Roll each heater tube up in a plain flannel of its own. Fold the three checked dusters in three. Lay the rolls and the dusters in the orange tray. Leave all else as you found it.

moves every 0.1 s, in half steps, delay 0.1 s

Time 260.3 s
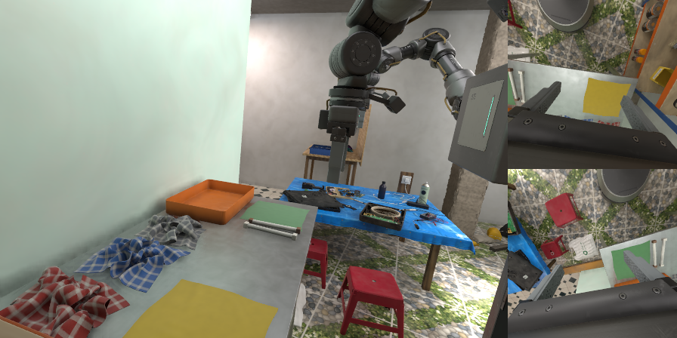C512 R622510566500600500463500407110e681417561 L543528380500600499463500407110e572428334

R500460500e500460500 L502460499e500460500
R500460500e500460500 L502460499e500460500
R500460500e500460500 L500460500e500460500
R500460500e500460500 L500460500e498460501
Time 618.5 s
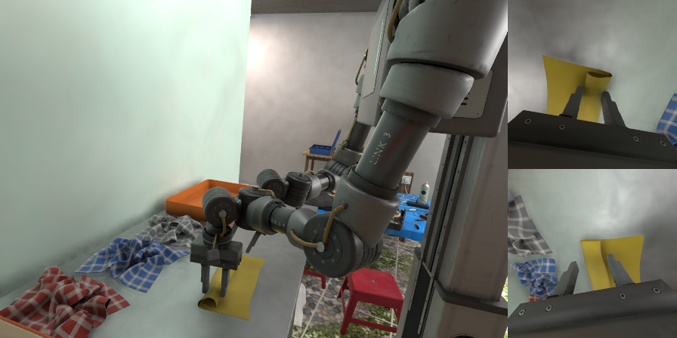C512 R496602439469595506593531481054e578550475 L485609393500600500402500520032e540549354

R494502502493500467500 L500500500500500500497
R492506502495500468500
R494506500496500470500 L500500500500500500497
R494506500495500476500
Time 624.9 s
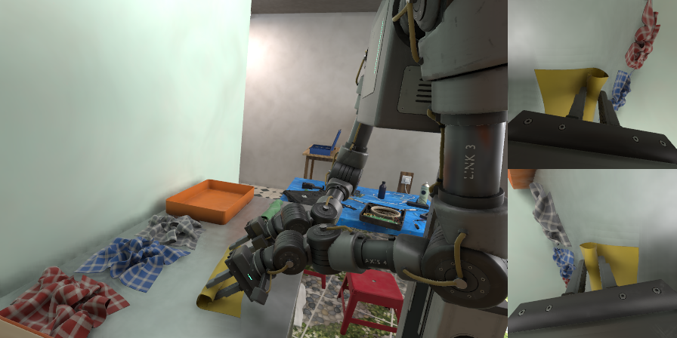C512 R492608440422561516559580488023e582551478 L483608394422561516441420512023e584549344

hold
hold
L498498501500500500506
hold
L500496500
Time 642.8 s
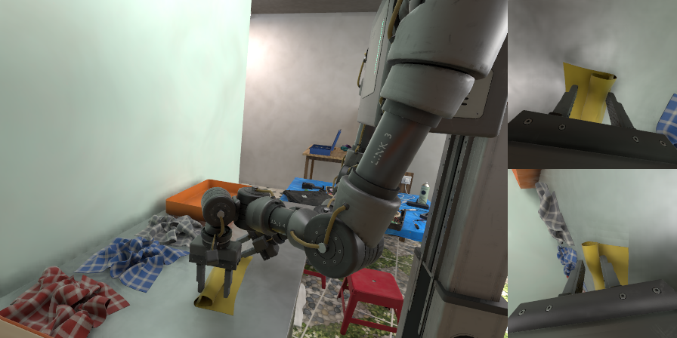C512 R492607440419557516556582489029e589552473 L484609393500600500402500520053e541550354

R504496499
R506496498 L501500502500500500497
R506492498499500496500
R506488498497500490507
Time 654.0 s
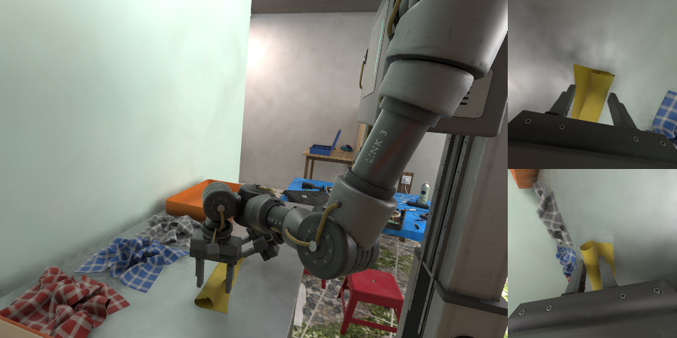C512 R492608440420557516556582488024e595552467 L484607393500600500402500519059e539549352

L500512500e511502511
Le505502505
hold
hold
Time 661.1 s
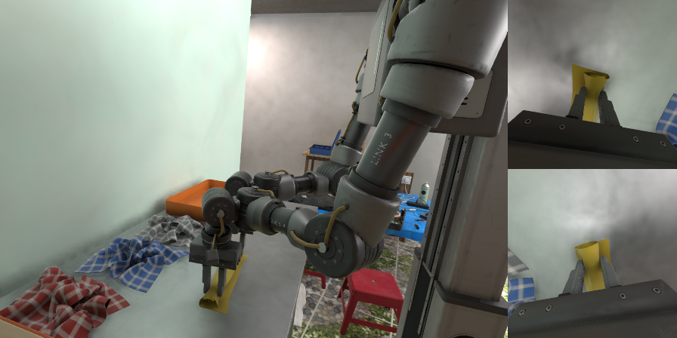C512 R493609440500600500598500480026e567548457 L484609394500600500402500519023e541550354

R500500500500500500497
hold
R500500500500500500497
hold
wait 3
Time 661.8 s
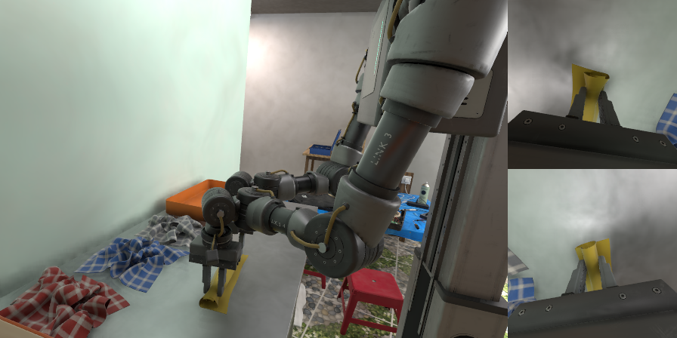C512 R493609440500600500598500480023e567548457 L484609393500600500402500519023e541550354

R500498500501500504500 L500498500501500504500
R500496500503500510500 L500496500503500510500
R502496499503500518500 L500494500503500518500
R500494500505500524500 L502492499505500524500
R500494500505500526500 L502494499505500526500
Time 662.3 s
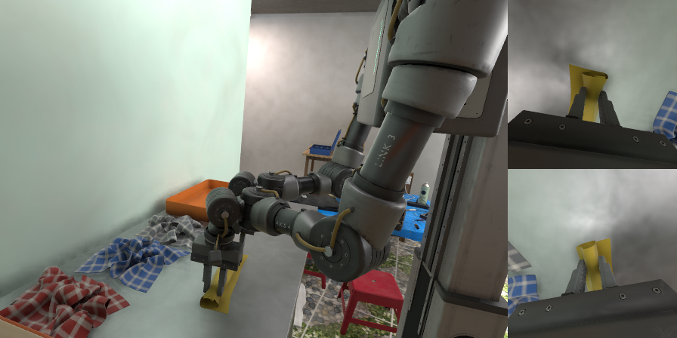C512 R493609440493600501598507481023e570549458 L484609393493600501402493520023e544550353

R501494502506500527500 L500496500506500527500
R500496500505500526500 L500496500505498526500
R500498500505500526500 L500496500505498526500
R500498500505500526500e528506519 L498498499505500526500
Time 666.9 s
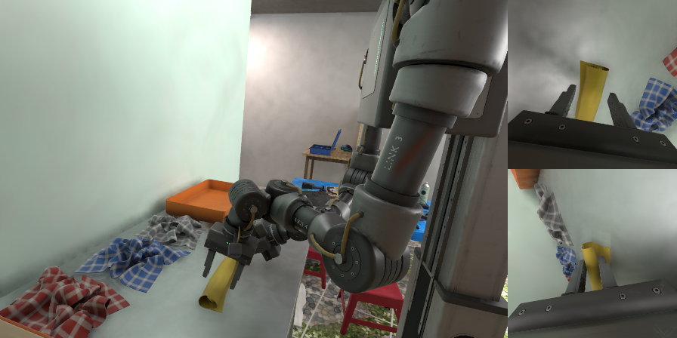C512 R493608440420557516556582489023e593552470 L487602394479598505404478519059e544551346

R501502502 L494506500494500473500e470492513
L496508501495500481500
L498512501497500490500
L498514499e519502515
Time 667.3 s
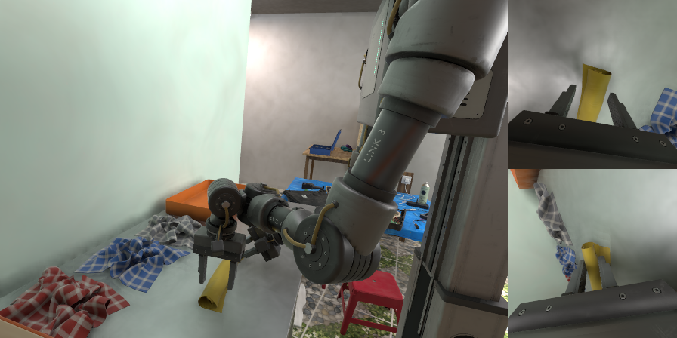C512 R493608440420557516556582489023e593553470 L485604393499600500402500519059e535549348

L499518498e528504517
L500520500500500500500
L500518500
L500512500
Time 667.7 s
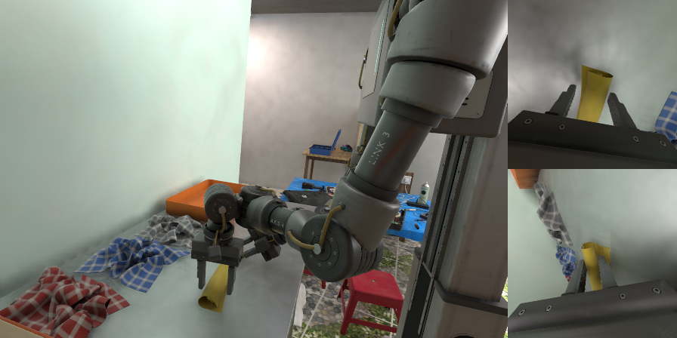C512 R493608440420557516556582489023e593552470 L485607393500600500402500520059e539550351

L502508499
hold
hold
L498500501500500500497
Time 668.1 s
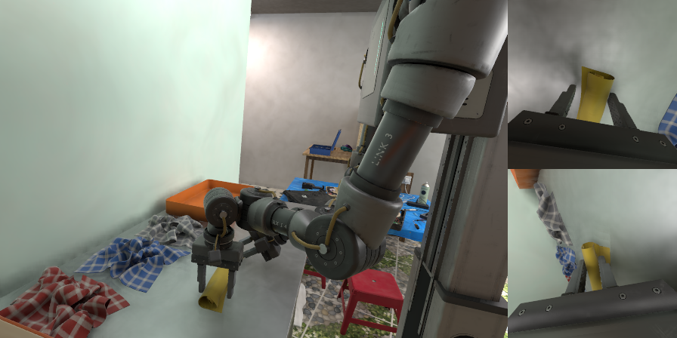C512 R493608440420557516556582489023e593552470 L486609393500600500402500519059e541550353

hold
L500500500
hold
hold
L500500500500500500497
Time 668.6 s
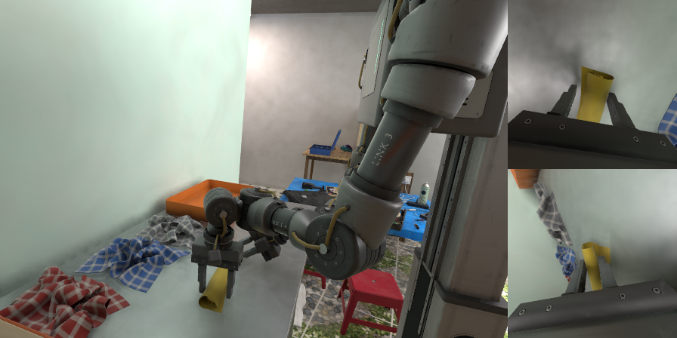C512 R493608440420557516556582489023e593552470 L486609393500600500402500519056e541550353

hold
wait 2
R498500501500500500506
hold
R500498500 L500500500500500500497
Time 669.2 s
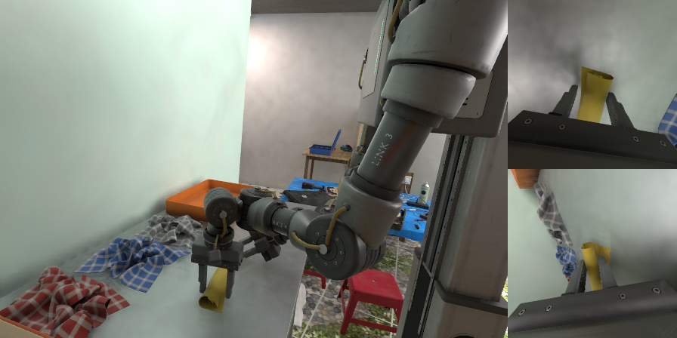C512 R493607440419557516556582489029e593552470 L486609393500600500402500519053e541550353

R502500499499500498505
R502496499
R506496500 L500500500500500500497
R506492500498500494500
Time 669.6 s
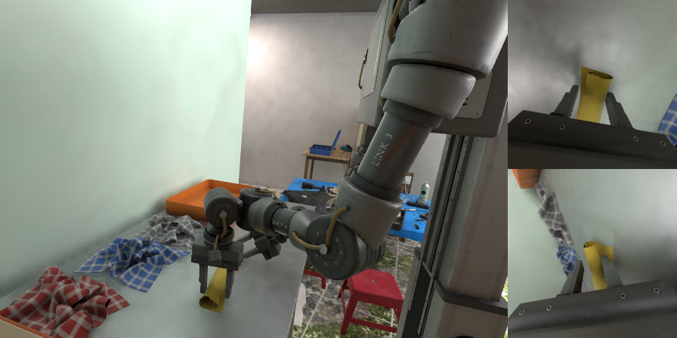C512 R494607440420557516556582489034e594552470 L485609393500600500402500519047e541550353

R506488498497500490507 L500500500500500500497
R506488498498500484500
R508490498496500480500 L500500500500500500497
R506490498495500476500
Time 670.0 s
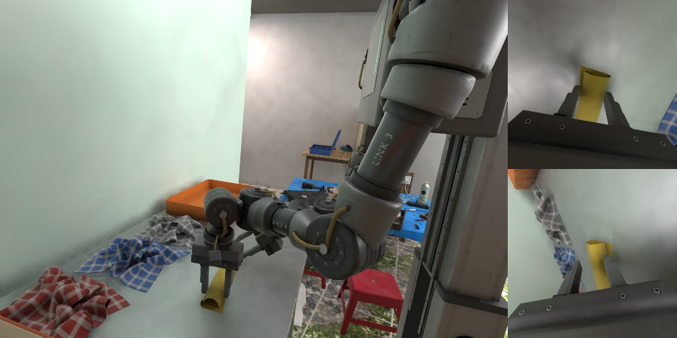C512 R495604439426566515565575487041e593552471 L486609393500600500402500520041e541550353

R504492499495500476505 L500500500500500500497
R502494499495500474500
R502496499494500473500 L500500500500500500497
R502496499494500471500
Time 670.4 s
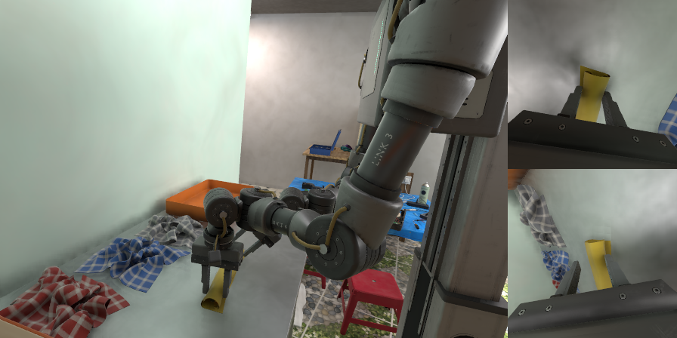C512 R496603439440579512578561485046e590552470 L485609393500600500402500520035e541550353

R502494499494502471507 L500500500500500500497
R502496499493502469500
R502498499493500469500 L500500500500500500497
R502498499494498471500
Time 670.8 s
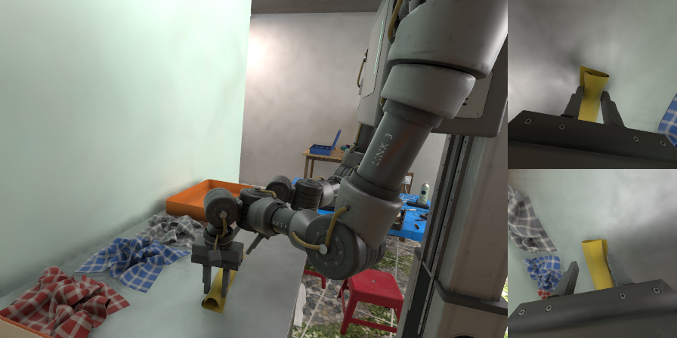C512 R496602439459591508589542482053e583552468 L485609393500600500402500520030e541550353

R500498500494500471500 L500500500500500500497
R498502501495500468500
R494502502495500466500 L500500500500500500497
R494504502493500467500
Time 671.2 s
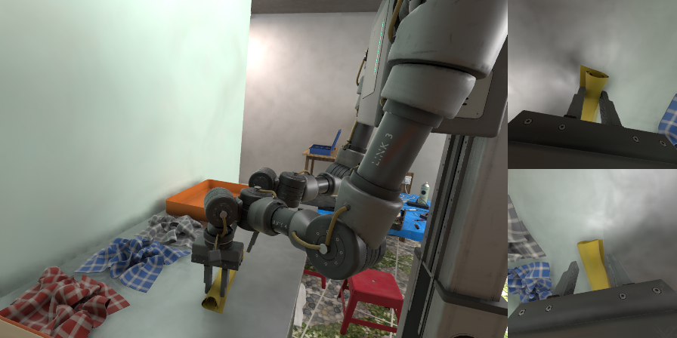C512 R496602439481598504596519481053e574550465 L485609393500600500402500520025e541550353

R492506500493500469500 L500500500500500500497
R494508500495500476500
R496508501498500484500
R501512502
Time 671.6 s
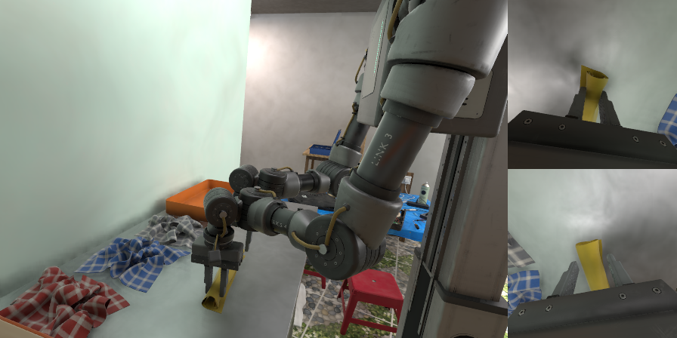C512 R495604439499600500598501481053e566548459 L485609393500600500402500519024e541550353

R500514500
R502518499
R500518500
R500516500500500500500
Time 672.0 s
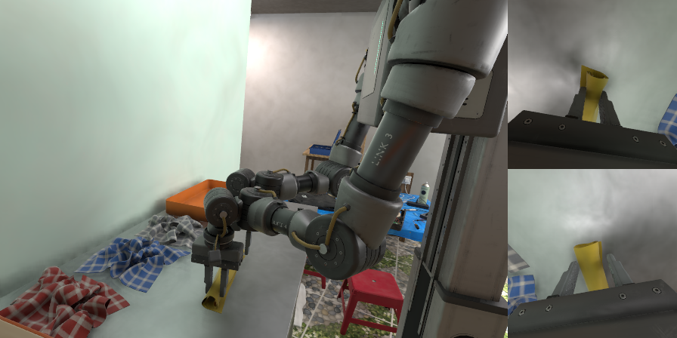C512 R495607439500600500598500481053e567548457 L485609393500600500402500520024e541550353

R500510500
R500506500
hold
hold
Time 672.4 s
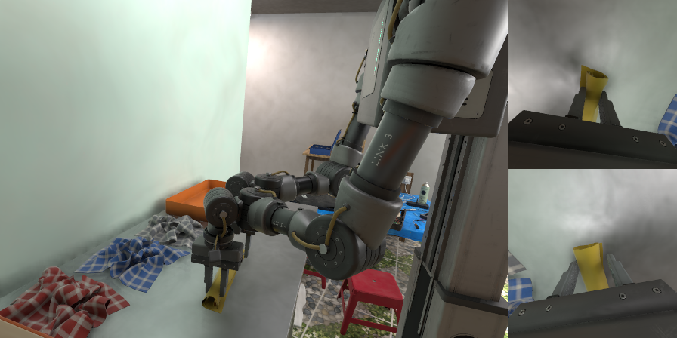C512 R495609439500600500598500481053e567548456 L485609393500600500402500520024e541550353

hold
R500500500500500500497
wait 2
R500500500500500500497
hold
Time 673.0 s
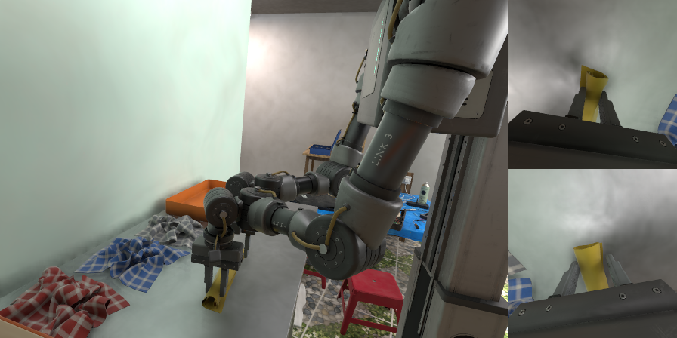C512 R495609439500600500598500481050e567548456 L485609393500600500402500520024e541550353

R500500500500500500497
hold
R500500500500500500497
hold
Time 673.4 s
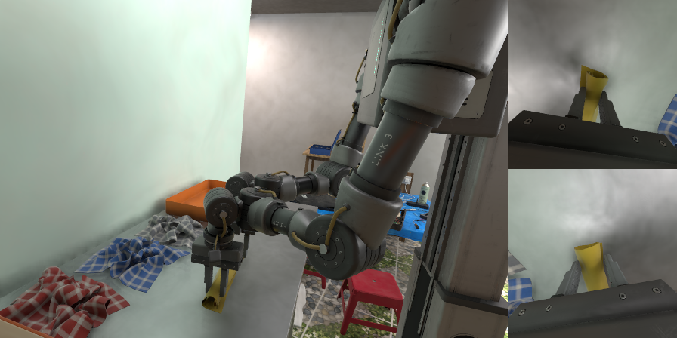C512 R495609439500600500598500481041e567548456 L485609393500600500402500520024e541550353

R500498500500500500497
hold
R500500500500500500497
hold
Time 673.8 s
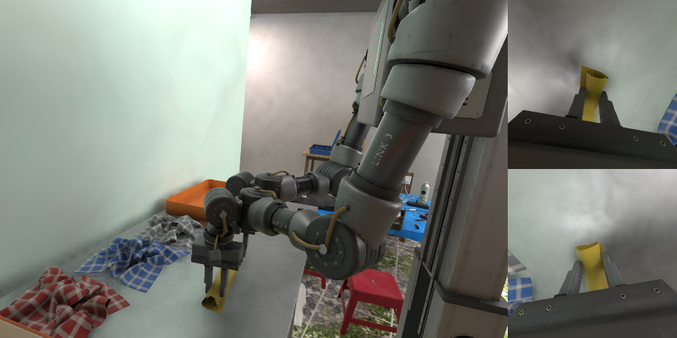C512 R495609439500600500598500481035e567548456 L485609393500600500402500520024e541550353

R500500500500500500497
hold
R500500500500500500497
hold
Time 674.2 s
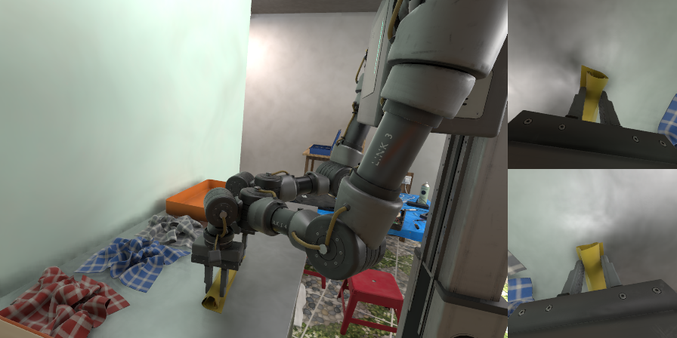C512 R495609439500600500598500481032e567548456 L485609393500600500402500520024e541550353

R502500499500500500497
hold
R500500500500500500497
R500500500
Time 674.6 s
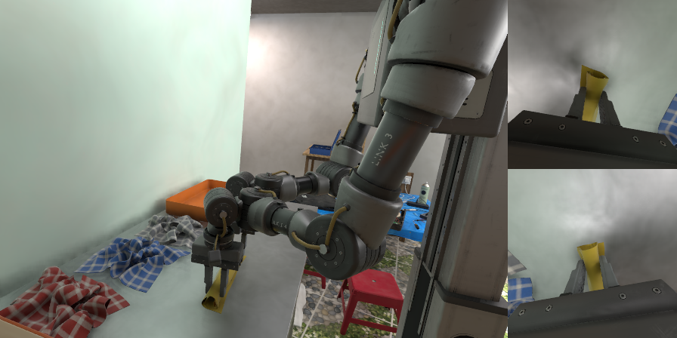C512 R495609439500600500598500480025e567548456 L485609393500600500402500520024e541550353

R500500500500500500497
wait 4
R500496500 L500496500
R502492499 L502490499
R502484499 L502482499
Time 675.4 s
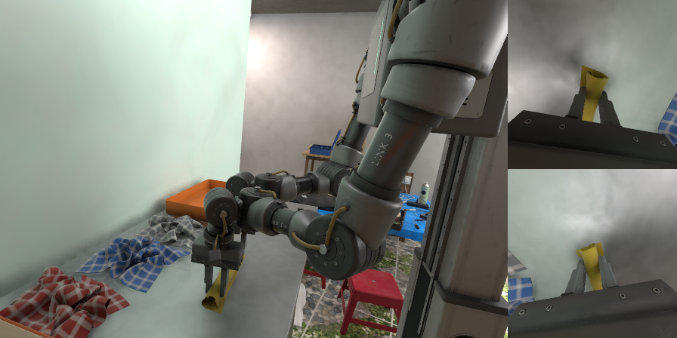C512 R495608439500600500598500481024e567548456 L486609393500600500402500520024e540550352

R502478499 L502478499
R504476501 L502476499
R506478500 L506476498
R513478501499500498500 L515478500499500498500e488498472
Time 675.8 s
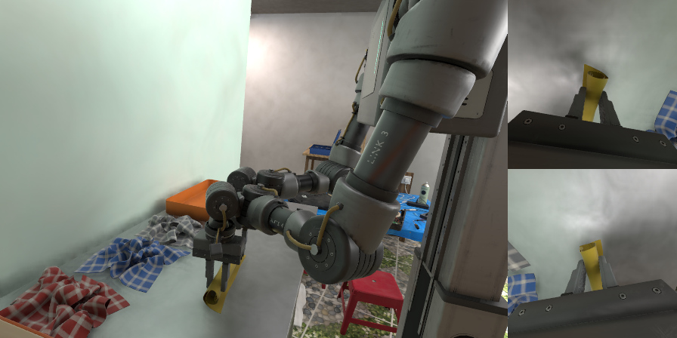C512 R495605439500600500598500480024e567548459 L486605393500600500402500520024e537549348

R523478502499502496500 L521478502499502496500e490498474
R537478504498504494500 L533476505500502494500e488498472
R550478507498504492500 L544476508500502494500
R559478510498504492500 L553478510498504492500
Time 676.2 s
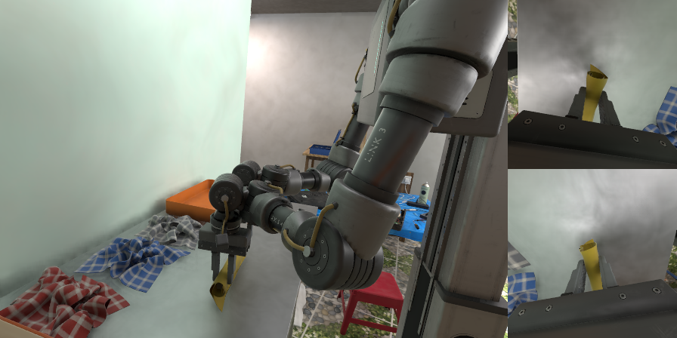C512 R501599440503600499598497479024e569549467 L492599394503600500402503521024e533549340

R565480511497504490500 L557480511497504490500
R565486511497504490500 L557486511497504490500
R563492509499504490500 L555492510499504490500
R563498509499504490500e530502531 L555496510499504490500e523506500
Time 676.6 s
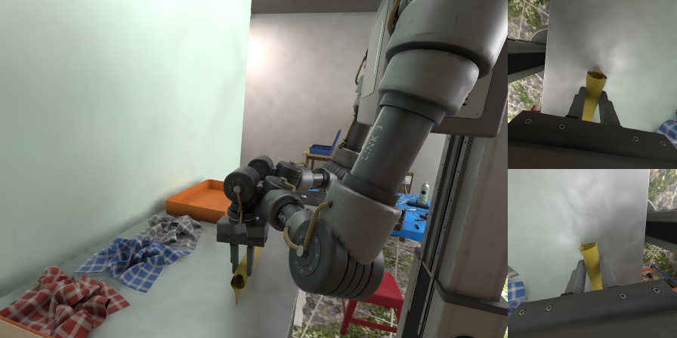C512 R513596442508600498597492477024e575550474 L502596396508600498403508523024e532548337

R565500509497504490500 L559500510497504490500e540510501
R567502510497504490500 L561500512498504492500e553512504
R570502512497504490500e556504515 L563500511498504492500e560512506
R567502510498504492500e565504502 L559502510498504492500e556510507
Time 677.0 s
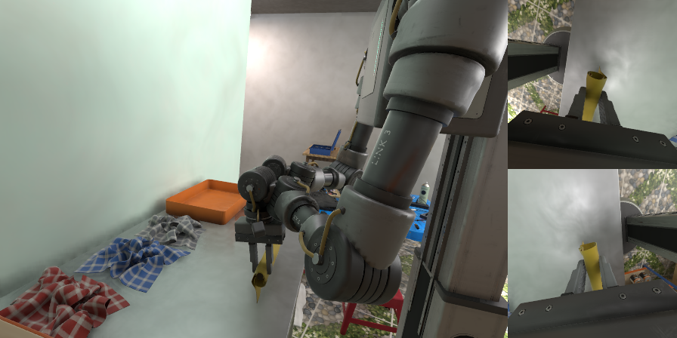C512 R529596444515599496595484474024e586551480 L516595398515599496405516527024e543551338

R558502507500504492500e562504493 L552504508498504492500e548508507
R539502506500502494500 L537504506498502494500e531504506
R524504504499502496500 L522504504
R509510502 L507508502499500498500
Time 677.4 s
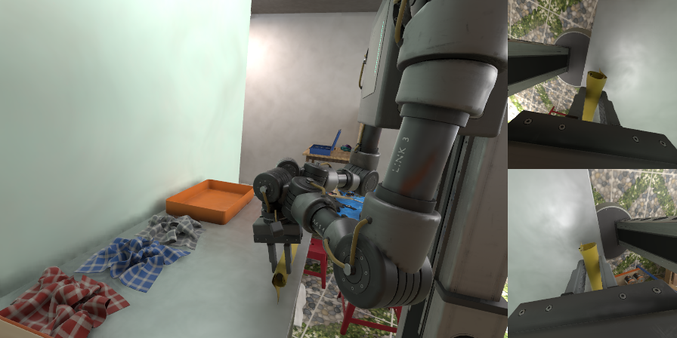C512 R539596445519598494594480472024e595551480 L526596400519598494406520528024e549552339

R501516502 L500514500
R496520501 L496520501
R496522501 L496524501
R496522501 L496522501
